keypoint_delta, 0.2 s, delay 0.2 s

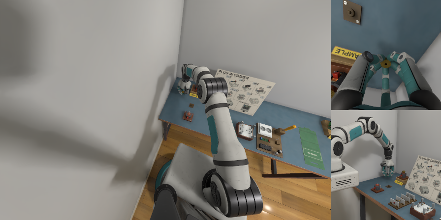R 156 835 654, 0 100 0, -56 0 83, 18, tips 0 -17 146, 17 -5 147, 10 14 146, -10 13 147, -17 -5 146. Base. Camera 1738, 0 87 49, 100 0 0

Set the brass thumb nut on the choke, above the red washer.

R504471482493499515503499485t500512493i480504488m489487490r512485489l519505489 B500500500
